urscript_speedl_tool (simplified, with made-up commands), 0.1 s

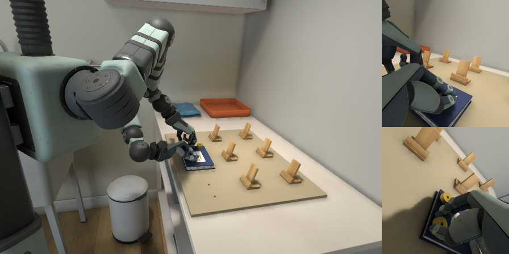R -3 426 841, 0 100 1, 100 0 -6, 14, tips 16 26 104, 21 49 105, 5 55 105, -8 36 47. L 33 415 723, 88 46 -15, -28 23 -93, 0, tips 11 -34 104, 18 -40 105, 3 -41 105, -9 -41 101. Base. Camera 472, 2 38 92, 100 -4 0

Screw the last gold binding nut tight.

right: speedl(in_tool([0.000, 0.000, 0.000, 0.00, 0.00, 0.00]), a=5)
right: rq_move(208)
right: set_thumb([-0.025, -0.047, 0.010])
right: set_index([0.010, 0.025, 0.005])
right: set_middle([-0.002, 0.034, 0.010])
right: set_ring([0.000, 0.000, 0.000])
left: speedl(in_tool([0.000, 0.000, 0.000, 0.00, 0.00, 0.00]), a=5)
left: rq_move(255)
left: set_thumb([0.000, 0.000, 0.000])
left: set_index([0.000, 0.000, 0.000])
left: set_middle([0.000, 0.000, 0.000])
left: set_ring([0.000, 0.000, 0.000])
set_base([0.000, 0.000, 0.00])
